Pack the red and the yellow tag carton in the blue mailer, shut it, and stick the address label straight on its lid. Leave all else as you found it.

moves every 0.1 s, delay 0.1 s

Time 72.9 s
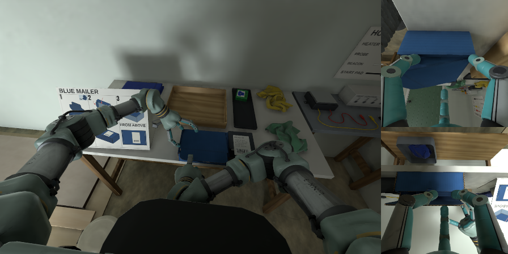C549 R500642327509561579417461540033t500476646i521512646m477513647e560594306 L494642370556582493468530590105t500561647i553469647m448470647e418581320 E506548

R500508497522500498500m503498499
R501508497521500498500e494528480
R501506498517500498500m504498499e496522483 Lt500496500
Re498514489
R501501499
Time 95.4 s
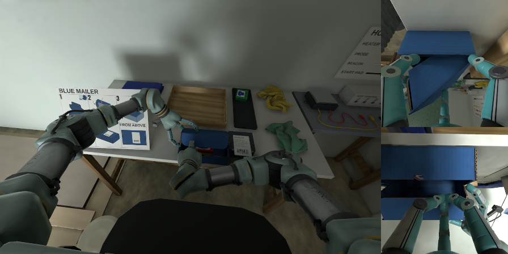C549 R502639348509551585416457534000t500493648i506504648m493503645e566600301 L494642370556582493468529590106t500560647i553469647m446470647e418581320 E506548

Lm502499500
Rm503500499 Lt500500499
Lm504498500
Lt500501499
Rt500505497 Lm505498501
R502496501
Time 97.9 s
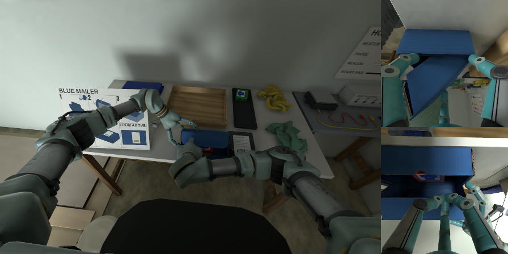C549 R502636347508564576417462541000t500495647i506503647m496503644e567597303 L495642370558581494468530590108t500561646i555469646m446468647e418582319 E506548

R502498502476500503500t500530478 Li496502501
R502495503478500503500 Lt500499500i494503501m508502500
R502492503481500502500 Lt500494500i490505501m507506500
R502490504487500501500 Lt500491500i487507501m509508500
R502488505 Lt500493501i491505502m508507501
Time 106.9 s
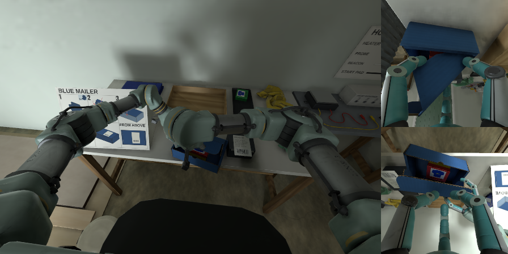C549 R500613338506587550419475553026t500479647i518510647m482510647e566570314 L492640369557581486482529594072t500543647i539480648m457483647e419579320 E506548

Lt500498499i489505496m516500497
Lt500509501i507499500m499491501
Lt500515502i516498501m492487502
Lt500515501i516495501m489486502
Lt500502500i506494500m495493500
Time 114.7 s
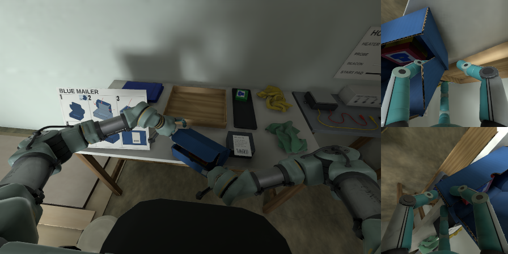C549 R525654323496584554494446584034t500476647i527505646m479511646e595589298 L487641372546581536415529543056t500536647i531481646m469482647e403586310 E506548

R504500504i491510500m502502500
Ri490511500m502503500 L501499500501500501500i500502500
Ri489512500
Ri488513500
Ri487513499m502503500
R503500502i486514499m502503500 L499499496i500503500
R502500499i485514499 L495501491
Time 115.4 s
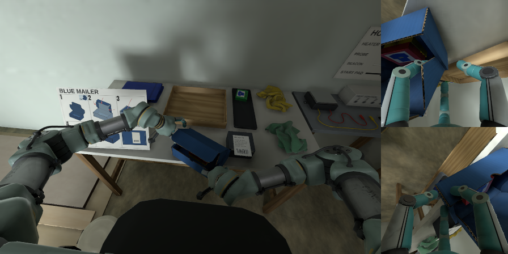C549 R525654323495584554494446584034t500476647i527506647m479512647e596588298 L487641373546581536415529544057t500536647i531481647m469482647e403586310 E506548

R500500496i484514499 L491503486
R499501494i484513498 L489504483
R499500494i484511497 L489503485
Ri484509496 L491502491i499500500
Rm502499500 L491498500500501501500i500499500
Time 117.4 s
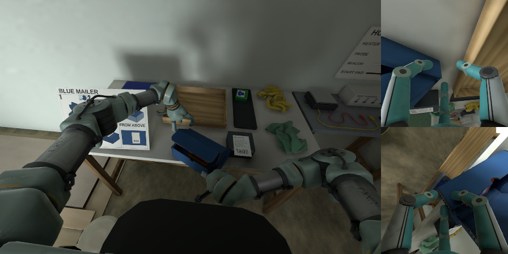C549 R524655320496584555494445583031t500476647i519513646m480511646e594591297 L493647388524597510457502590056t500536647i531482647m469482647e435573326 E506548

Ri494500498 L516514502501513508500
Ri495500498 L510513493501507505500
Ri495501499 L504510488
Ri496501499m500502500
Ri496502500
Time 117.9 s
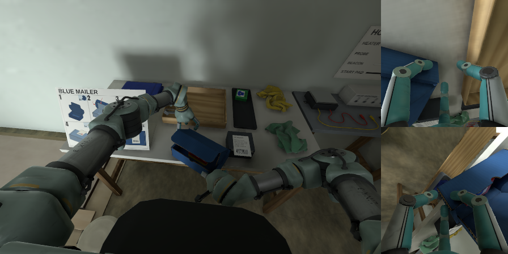C549 R524655320496584555494445583030t500476647i518511646m480512646e593591297 L498653389517598507470498595056t500536647i531482647m469482647e453574326 E506548

Ri497502500
Ri498502500
hold
Ri499503500m500501501
hold
L499498497
Ri499503501m500499500 L498498497
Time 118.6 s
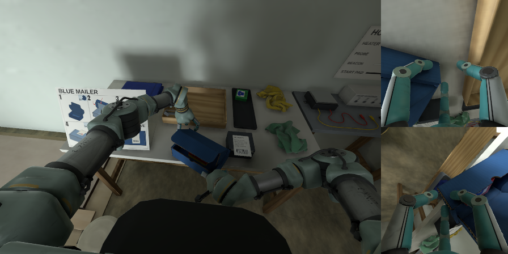C549 R524655320496584555494445583031t500476647i519511646m479513647e594591297 L498654388517598507470498595056t500536647i531482647m469482647e452575326 E506548

Ri500504501
hold
hold
hold
Ri500504500 L499498494
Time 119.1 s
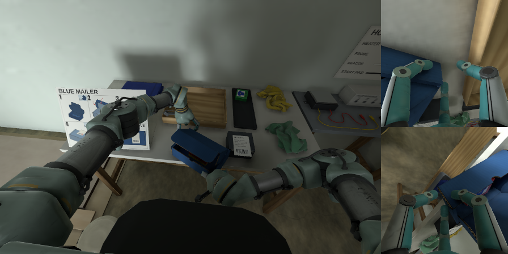C549 R524655320496584555494445583032t500476647i520512647m479512647e594591297 L497654388517598507470498595056t500536647i531482647m469482647e451575326 E506548

R500499499 L497498490500499500500
R497499498 L493498488500498500500
R494498497i499503500 L488498489500497500500
R490498496500500500500 L485498491
R490498497500499500500 L483498493500497500500m501500499
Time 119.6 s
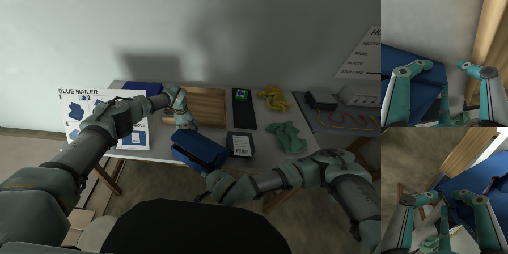C549 R523655320496584555494445583033t500476647i521514647m479512647e593591297 L496654386516598508468498595056t500536647i531482647m468482647e445575326 E506548

R497499502500498500500i500499500e499493505 L484498495500494500500
R506498508500496500500i501498500e509487503 L485498496500489500500
R514498513500495500500i501497500e517481502 L486498497500486500500m501499500
R518498516500495500500 L487498498500485500500
R519498518500495500500 L488498498500485500500
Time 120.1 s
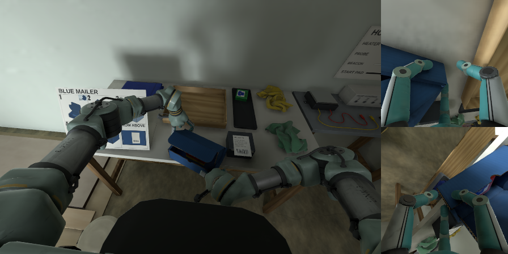C549 R523655321494584554491445583032t500476647i521513647m479512647e594589298 L490654384515598509459498591056t500536647i531482647m469482646e438575326 E506548

R519498519500495500500 L490498499500485500500
R519497520500495500500 L491498499500485500500
R518497520500495500500i499501500 L493498500500486500500
R517497520500496500500 L494499500501488500500
R515498518500497500500i499502500 L496499500501489500500
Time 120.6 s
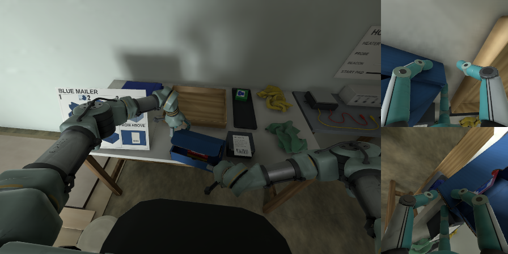C549 R530654329491584554486445583032t500476647i521511646m479512647e602582296 L486653385513598512441498581056t500536647i531482647m469482647e433575325 E506548

R514498516500497500500i499502500 L497499499501490500500m500501500
R513498515500497500500 L498498499500490500500
R513498515500497500500 L498498499500491500500
R512498515500497500500e507487500 L498498499500492500500
R509498511 L499498499500494500500
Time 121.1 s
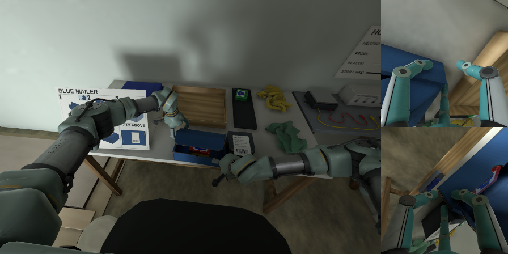C549 R536654336488584553482446582032t500476647i521512646m479512647e607577295 L484653385511598515430497571056t500536647i531482647m469482647e432575325 E506548

hold
hold
R500499499i500500501
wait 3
Ri500500499
R498499498
L500499499
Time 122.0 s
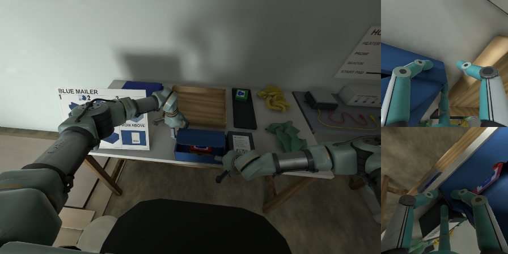C549 R538654339487584553480446582032t500476647i521512647m479512647e608575295 L484654385510598515426497568056t500536647i531482647m469482647e432575325 E506548

hold
hold
hold
R498497488 L498496504501503501500
R495494478501499499500 L497494509501508502500
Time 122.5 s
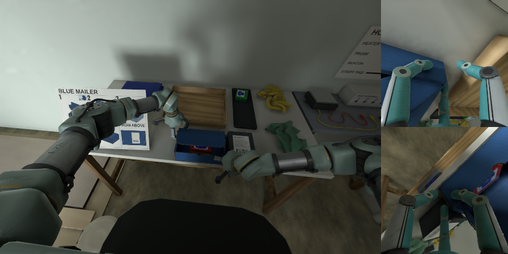C549 R538654339487584553480446582032t500476647i520512646m479512647e608575295 L484654385510598515426497568056t500536647i531482647m469482647e433575325 E506548

R486485474502497496500 L498494512502514504500
R476474478503494491500t500505500i497498501m505497500e478494519 L502495510502520505500
R465464485504491488500t500506500e463486531 L505496507503523506500
R458459490505489485500i496498500m505497499e450479539 L507496507503525507500
R455456493506488484500t500506500i495497500m506497500 L506496507504525507500
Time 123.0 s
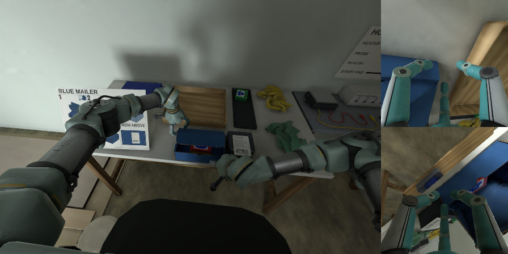C549 R530646331491583555470445578024t500481647i518511647m483510647e603575298 L484652390508598515443492582056t500536647i531482647m469482647e437573326 E506548

R454456495506488483500t500506500i495497500m505497500 L507496506503525507500
R454457498506488482500t500506500i495497500m505498500 L507496505503525507500
R455459502506488482500t500506500i495497500m505497500 L508496505503525507500
R457463508506488482500t500506500i495497500m505497500 L507496506504525507500
R459467513506488482500t500506500i495497500m505497500 L508496506504525507500
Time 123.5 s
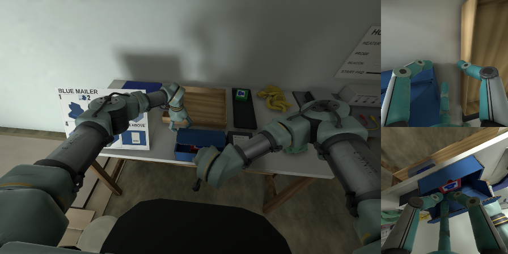C549 R513630331500579561446449567009t500489647i512507647m489506647e579564313 L488651392504598517476484596056t500536647i531482647m469482647e444572327 E506548

R460471517506487482500t500506499i494497499m506497499 L508496506503525507500
R462474520506487482500i494497499m505497499 L510496505503524507500
R465477521506488484500t500505498i495497497m506496497 L516496504502519505500
R470481522506489486500i495496497 L523497501502513504500
R479491522504492490500t500505498i495496497 L525498495501507502500
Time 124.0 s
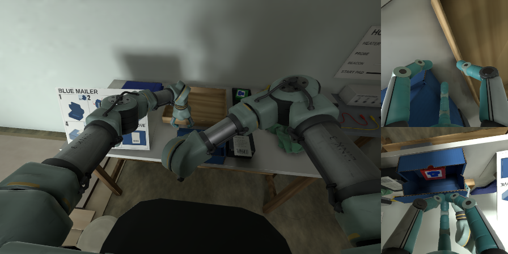C549 R498619338508573568424460552000t500494647i507505647m493504648e557552318 L492650396502598520509480598056t500536647i531482647m469482647e452571327 E506548

R490500521m506496497 L523499489
R498505515 L515498488
hold
hold
R500499499
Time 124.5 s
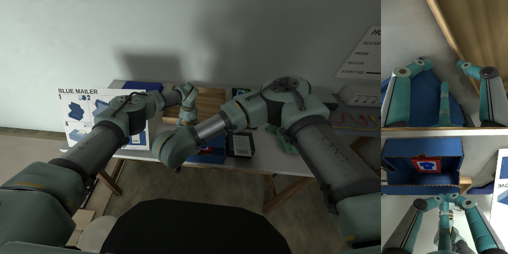C549 R494619345509571570419465547000t500494647i507504647m494504648e552552318 L499650393501598521513479597055t500536647i531482647m469483647e457571327 E506548

L500498497m499499500
Ri494497497
Rt500505497 Lm499498500
Rm505497496
R501498498 L501498496
Rt500504498
Rt500504498m505497497 Lm499498500
hold
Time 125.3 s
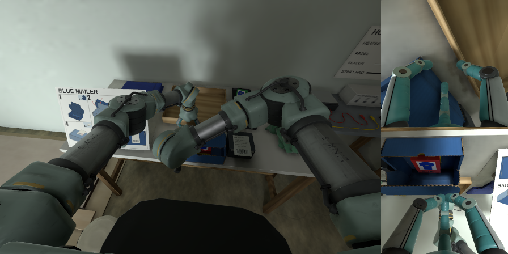C549 R494619345509571570419464546000t500494647i507505647m493505647e552552318 L499650393502598521513479597056t500536647i531482647m469483646e457571327 E506548

Ri495497497
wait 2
R501503498
R501508497
R502511497
R501511498
R500511496
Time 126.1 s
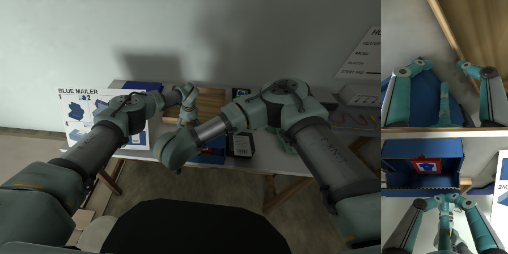C549 R494621345509571570419465547000t500494647i507505647m493505647e552554318 L499650393502598521513479597056t500536647i531482647m469482646e457570327 E506548

R500513494 Lm500498501
R499517492502499499500t500503498
R499519491504500499500
R500520493506500499500m505497497
R500519495507500499500t500508496i490494494m510494494
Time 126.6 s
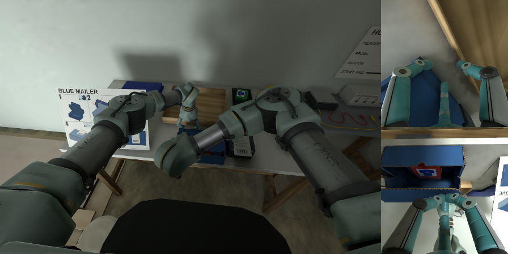C549 R494627344509570571418464546000t500494647i507505647m493505647e551559317 L499650393502598521513479597056t500536647i531482647m468482647e457570327 E506548

R501517499508500499500t500515491i481489487m519489487
R501515501508500499500i482489487 Lm501499500
R501511504509500499500
R501509507509500499500 Lm501499499
R502506510510500499500t500515492m518488487
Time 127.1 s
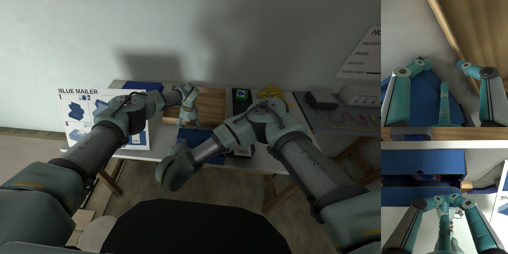C549 R494634344510562578418461542000t500495646i506504646m494504646e548566316 L499650393502598521513479597056t500536647i531482647m469482647e457570327 E506548

R502505511509500499500m519488487
R502503509t500518490i479487484m522486484
Rt500521487i475485480m525485480
R501500502502500500500t500524484i472484476m528483476 Li500499500
Rt500526481i470482472m531481472 Lm500497500
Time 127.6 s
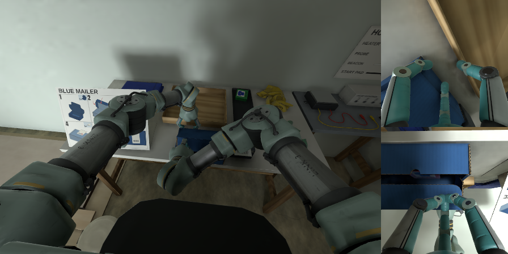C549 R495636347511554584418458538000t500495646i506504646m495504646e547570315 L499650393502598521513479597055t500536647i531483647m469483646e458571327 E506548

Rt500528479i467480468m533480468
R501499500t500529478i466480467m534479466 Lm499496501
R501500501502500500500
R501503503505500499500
R501505504508500499500e500519494
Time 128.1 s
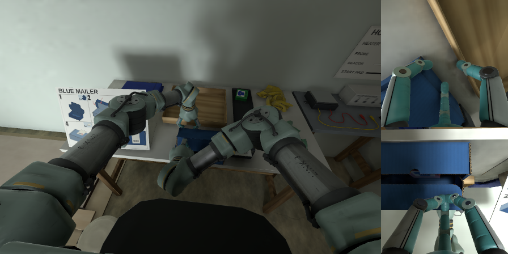C549 R495636348511552585418457537000t500495646i505504646m495504646e547571315 L499650393502598521513479597055t500536647i531483647m469483647e458570327 E506548

R501507504510500499500e501525492 Li500498500m500496500
R502509502510500499500e503527491
R502510501509500499500e502526491 Lm500495500
R501512499507500499500e502524491 L500500497
R501514498505500499500e502524490
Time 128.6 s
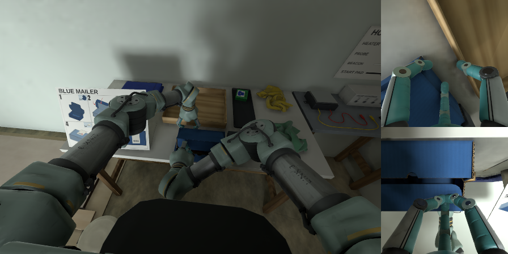C549 R495639349512541591417454531000t500496646i505504646m495504646e547580312 L499650394502598521513479597055t500536647i531482647m469483647e458571327 E506548

R501515496
R501516496t500524483i472483474m529483474 Li501498500
R501513494501500500500t500518488i478487482m522487482
R500509491t500511493i486492490m514491490 Lm499495500
R500504491t500504497i494497496m506496496
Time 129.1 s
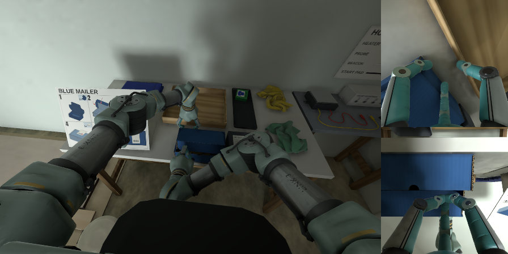C549 R495645347512537592417454530000t500495646i506504646m495504646e547588308 L499650393502598521513479597056t500536647i531482647m469482647e458571327 E506548

R500501493t500501498i498499498m503499498 Li500499500
Rm503499498
hold
hold
hold
R501498501 L500496494
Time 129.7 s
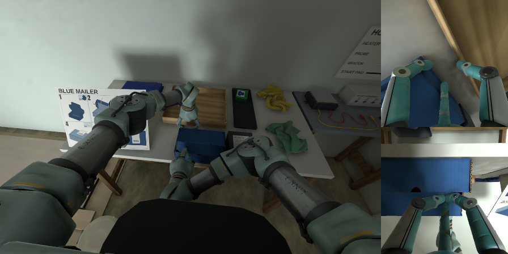C549 R494646345512537592417453530000t500493646i507505646m494505646e547591307 L499650393502598521513479597056t500536647i531482646m469482646e458571327 E506548

R501498502 L500491492501499500500m499495501
R501498503 L500487490
L500484488
L500484483i501500500
L501483475i500501500
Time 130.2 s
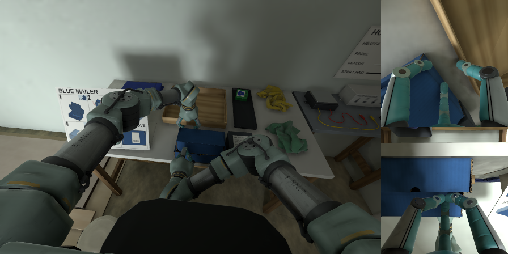C549 R495646346512537592417454530000t500493646i507505646m494505646e547590307 L499647391502598522512478597057t500536647i531481646m469481647e454568328 E506548

L503482464m500496500
L505481455m499496500
L506479449
L507479448
L505484455
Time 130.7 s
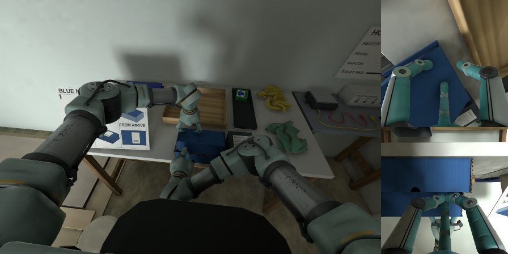C549 R495646346512537592417454530000t500493646i507505646m494505646e547590307 L501640377502598522512478597055t500536647i531483646m470482646e442562329 E506548

L504492464
L502500477m497495501
R500498499 L501505485i500498500
R500498497 L500508492
R500498495 L500509494i500499500
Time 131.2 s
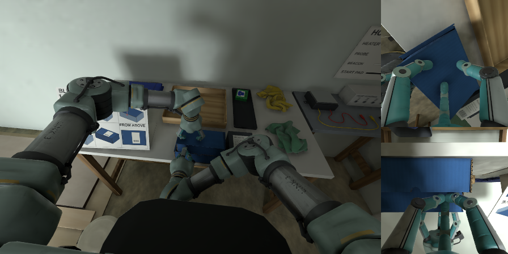C549 R495646346512537592417454530000t500493646i508505646m495505646e547590307 L502637366502598522512478597056t500536647i531482646m469482646e437559330 E506548

R500499495
Rm503499499
Rt500500501i499500501m500501501
Lm498498501
Ri498500500
Rt500503497i493497496m506497496
R501495492t500515489i479489484m520489484 L500500499m498499501
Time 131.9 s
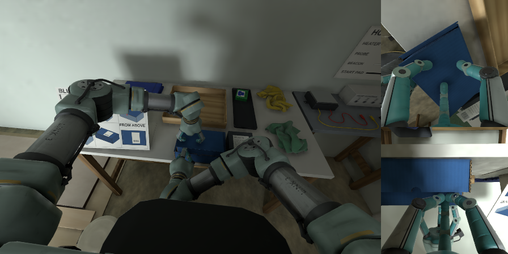C549 R494646345512537592417453530001t500492647i508505647m493506647e547591307 L501640364502598521512479597057t500536647i531482646m469481647e437560329 E506548

R501489480500501501500t500524481i469483471m531483471e506509496 L500501500
R509486472500503505500t500520485i473485476m526486476 L500504499
R521487472501507511500t500505494i488493489m512494489 L500507498
R535490478502510515500t500489501i506503500m493504500 L501510497m499500500
R543494484502512518500t500483503i513507502m486508503e546523482 L501512496
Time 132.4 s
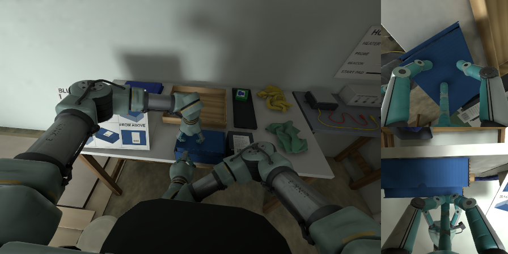C549 R496642338513538592419450532000t500495644i506504645m495504644e552596304 L501641364502598521512479597057t500536647i531482646m468480647e437561329 E506548

R546495487502513520500e547517482 L501514496
R546496488502513520500t500492502m491505503e546513483 L500514497m499500500
R545497488502513520500t500499501i503502501m497501501e546514479 L500512497m499500500
R545497488502513520500t500501500e547515475 L500507498
R545496488502513520500t500502500i499500500m501499500e547514472 L500496499500500500500
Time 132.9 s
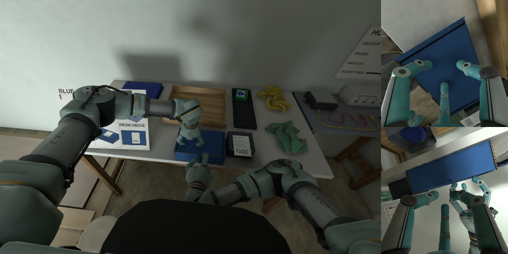C549 R514641333518540590442431543026t500479646i518510647m482512647e570605296 L501646364502598521512479597056t500536647i531482646m468482646e438565329 E506548

R546495490502513520500i499499500e547511471 L500483500500501499500m499499501
R546494491502513520500i499499500m501499500e545506473 L501475504499504496500
R546493492502513520500t500501500i499499500e544499477 L503472508499510492500m500499500
R545491492502513520500m501499500e543493480 L504478511499514488500t500497499i498502500m503501499
R545490493502513520500e543492478 L504484514499517486500t500490497i490506497m511506497
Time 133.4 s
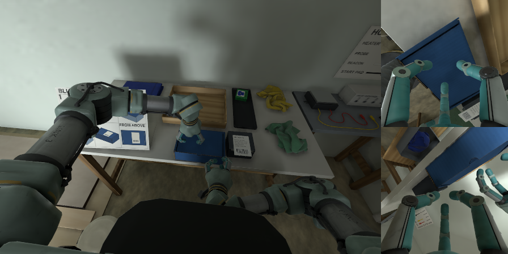C549 R532640329522544587471418549023t500481646i517510647m483510647e588610284 L502641365506598520515479597057t500536647i531482646m468482647e435562329 E506548

R545489495502513520500i499499500m501499500e542490476 L504488515499517485500t500495500i496503500m504502500
R545488496502513519500e543487477 L505490516499518484500t500500501i501500501m500500501
R542490501502512518500 L505491515499518484500t500494499i493505498m507504498
R536495506501510515500 L505491515499518484500t500498501i499501501m502501501
R527498509501507510500 L504492515499518484500t500495500i497502500m503502500
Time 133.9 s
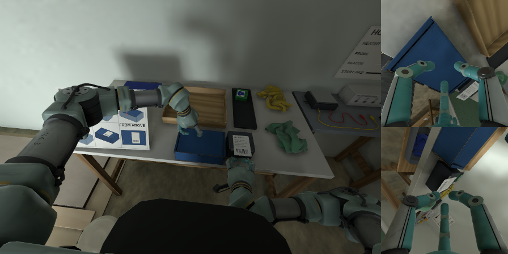C549 R550636327524548584504413549021t500481646i516509647m484510647e605606275 L505636371529595514533476591045t500530646i526485646m473484646e428564327 E506548

R515500507 L504491516500517484500t500500501m500500501
L505491515500517484500t500490496i488507495m512507495
R501499501 L505491515500517485500t500497500i498501500m502501500
L504493511500514488500t500499500m501500500
L503495507500509492500t500491497i489506496m511506496
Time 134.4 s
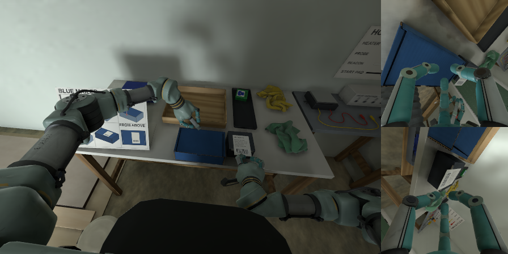C549 R557636330525550583514413548021t500481646i516509647m484509647e611601273 L507633377551586503548469582025t500521645i517490644m482490644e427569326 E506548

Lt500501501i501499502m499500502
Lt500494498i493504497m507504497
Lt500506502i506496503m494497503
L499498498t500504502
hold
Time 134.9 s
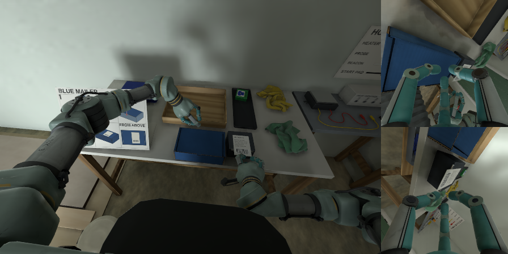C549 R557636330525550583514413548021t500481646i516509647m484509647e611601273 L508632379557582499552466578019t500518645i515492644m485491644e429571326 E506548

hold
R499499499
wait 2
R498505503505500499500 Lt500497499i499501500m501501500
R498511507509500498500 Lt500494498i494503498m506503498
R498519511514500496500e489506505 Lt500495499i496502500m504502500
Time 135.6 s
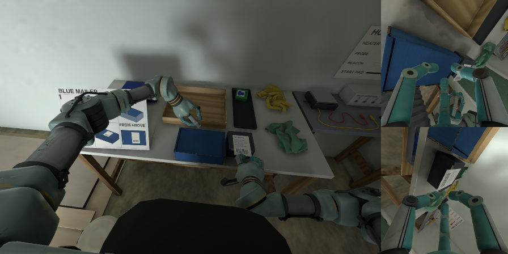C549 R557636330525549583514413547021t500481646i516509647m484509647e611601273 L508632379557582499552466578029t500523647i519489646m481489646e429571326 E506548

R498522513517500495500e486509506 Lt500496501i497502501
R499521515516500495500e485510504 Lt500497501i498501501m502501501
R500518517514500496500e488511500 Lt500496501i497502501m503502501
R502513518 Lt500495500i496503500m503502500
R504510518505500498500 Lt500495500i496503500m504503500
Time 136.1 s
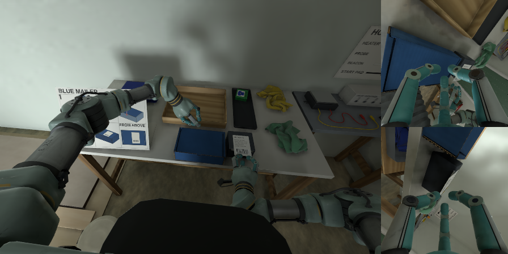C549 R556644336528530591509405529021t500481646i516509647m484509647e606605274 L508632379557582499552466578017t500516647i515491647m485491647e429571326 E506548

R505507519 Lt500496500i495503500m505503500
R506505519t500504501i496498500m504497500 Lt500494500i495503500
R504504514i495498500m505497500 Lt500494500i495503500m505502500
R502503508t500505500i495497500m505497500 Lt500494500i495503500m505503500
R500501503t500506499i495497499m506497499 Li495503500m505503500
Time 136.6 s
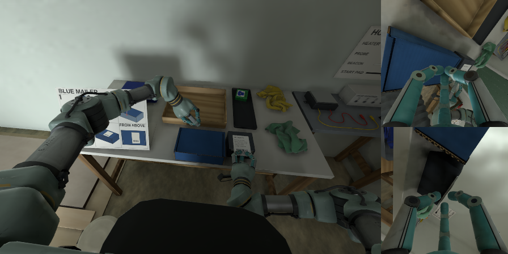C549 R558648344529526592507403525015t500484647i513508647m487508647e604605276 L508632379557582499552466578003t500508647i508495647m491495647e429571326 E506548

R500500501t500506499i495497499m506497499 Lt500497498i496502498m503502498
Rt500505500i495496500m505496500 Lt500494497i493504496m506504496
R501500501t500504500m505496499 Lm505503497
Rt500504500i495496499m505496499 Li493504496m506504497
R500499500t500502499i498497498m503497498
